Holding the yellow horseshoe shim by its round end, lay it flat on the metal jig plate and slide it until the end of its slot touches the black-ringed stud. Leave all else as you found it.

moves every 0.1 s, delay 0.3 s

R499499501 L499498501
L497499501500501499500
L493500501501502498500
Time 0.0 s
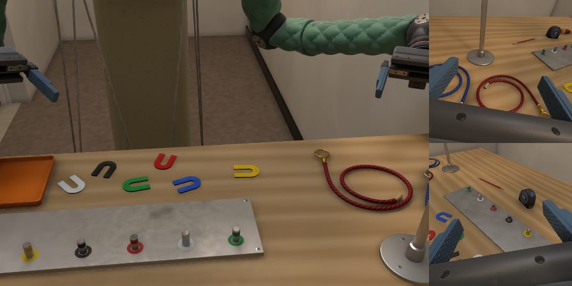C535 R424586403573528438445471422110e334625539 L590596427459523412410505543110e539615573

L486501500503504496500
L479502499504506494500
L473504499506509492500
L466504498507511490500
L463504498508512489500
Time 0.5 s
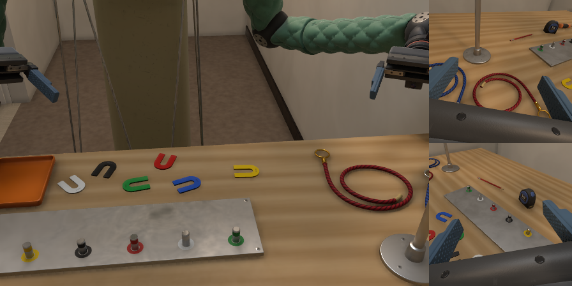C535 R424586402573528438445471422110e334625539 L585597427456529415413508548110e541614574

L461504498508513489500
L461504498508513489500
L462504499509513489488e527489494
L463504499509513488500e528490490
L463504499508513488477e531489487
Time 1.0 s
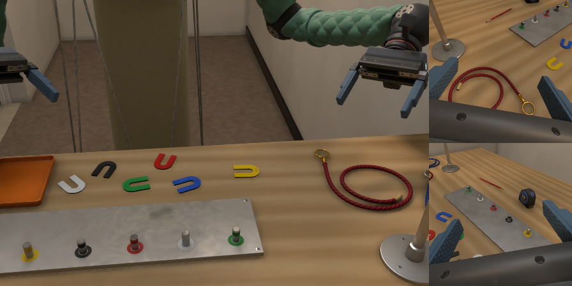C535 R424586402573528438445471422110e334625539 L566600425447549431427515567110e553608576

L462505499508513489500
L463506499508512489488
L463507499508513488500
L464508499509513488489
L466509499509512489500
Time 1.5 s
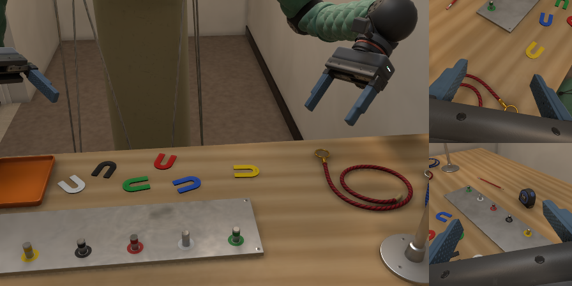C535 R424586402573528438445471422110e334625539 L547604424446569452447517583075e568602570

L466511499508512489488
L467515500508513489500
L470517500508513489500
L473519500508512489500
L477519500507511490500
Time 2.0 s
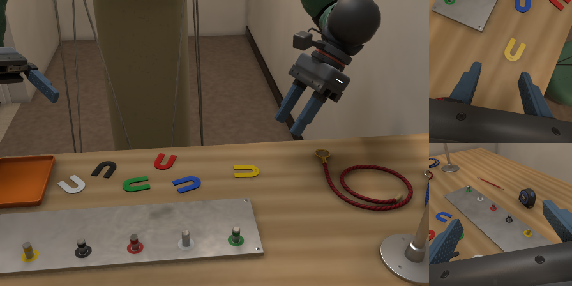C535 R424586402573528438445471422110e334625539 L529611422453585476471511595052e583597554

L482518501506510492500
L487516501505508494500
L491512502504505495500
L494508502502503496500
L497504501501502498500
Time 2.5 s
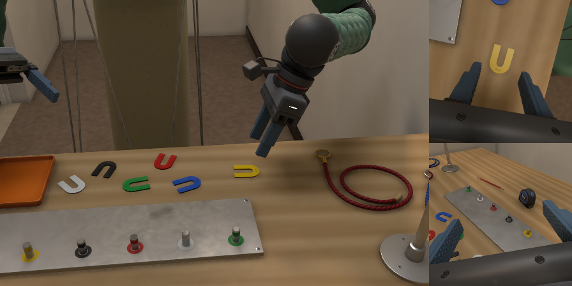C535 R424586402573528438445471422110e334625539 L519621422465594495490502600052e589595537

hold
L499499501
hold
hold
hold
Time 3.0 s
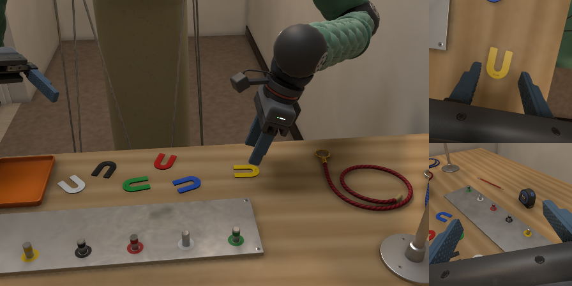C535 R424586402573528438445471422110e334625539 L517624422468595498494500600052e590595534

L499498501
L498497502
hold
L499498501
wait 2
L498502500
L496507499
L495512499500501500500
L495515499
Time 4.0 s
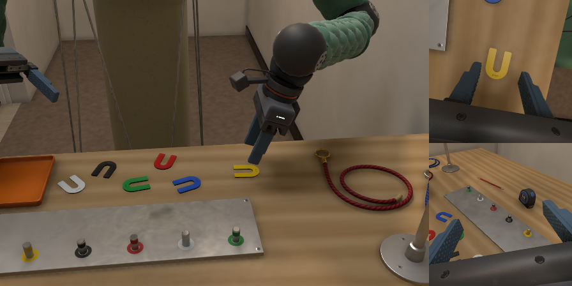C535 R424586402573528438445471422110e334625539 L517623422468595498494500600052e589596534

L496516499
L497514500
L499509501
L500504501
L500502501
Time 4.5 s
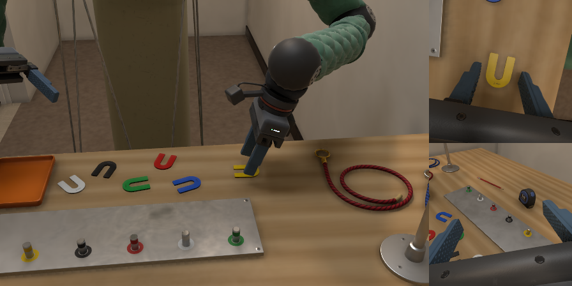C535 R424586402573528438445471422110e334625539 L515631421468595498495500600052e587598534

hold
hold
L499499501500500500460
L499499501500500500460
L499499501500500500460
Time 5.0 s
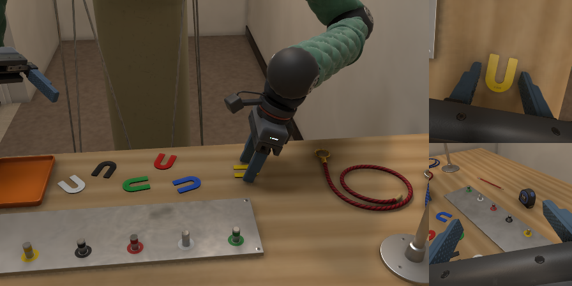C535 R424586403573528438445471422110e334625539 L515633421468595498495500600052e587598535

L499499501500500500490
L499498501500500500490
L499494501500500500490
L497489499
L492482495500498499500
L484478490500495499500
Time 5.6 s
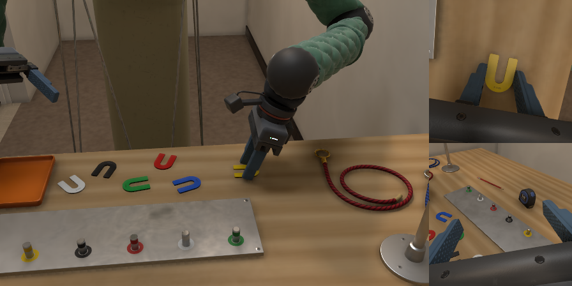C535 R424586402573528438445471422110e334625539 L515633421468595498495500600037e587598535

L474477482500491500500
L466481476500486500500
L459485472500483500500
L457489470499483500500
L456493469499482500500
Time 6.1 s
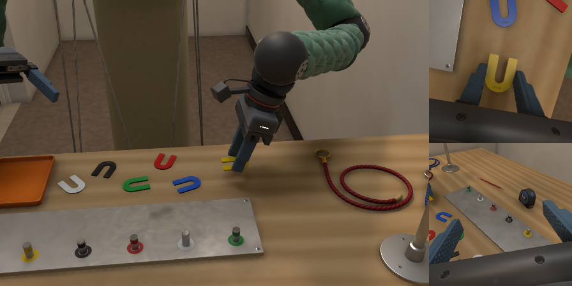C535 R424586402573528438445471422110e334625539 L505624414469595495482500598037e579604524

L456495469499482500500
L455498469500482500500
L456500468500482500500
L456503468499482500500
L458504469499482500500e451512473
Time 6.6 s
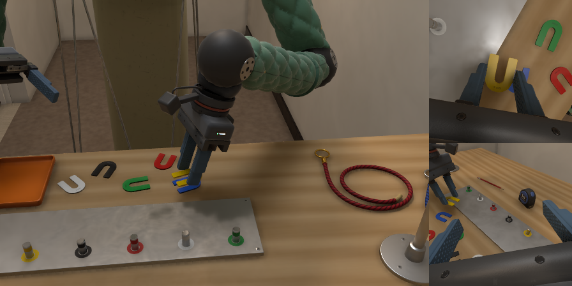C535 R424586402573528437445471422110e334625539 L483621397472595485452500588037e555618506

L462505472499483500500e448511479
L466506474499485500500e435514487
L472507479499488500500e432514496
L479506484500491500500e442509499
L486505489500494499500e457505500
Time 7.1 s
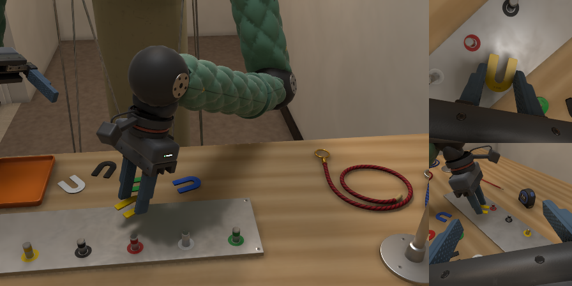C535 R423586402573528438445471422110e334625539 L463624381478595477428500569037e527626495

L491504494e472503500
L497502497e487502500
hold
hold
hold
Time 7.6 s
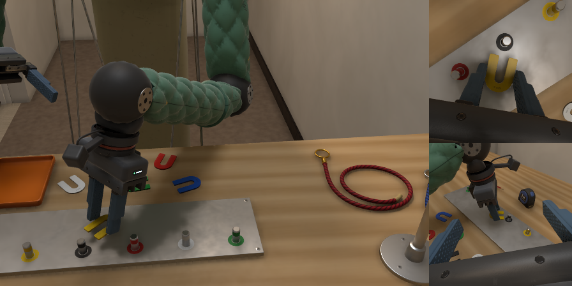C535 R423586403573528438445471422110e334625539 L455627375481595475422500562037e507628495

hold
L501499501
L502499501
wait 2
L501499501
hold
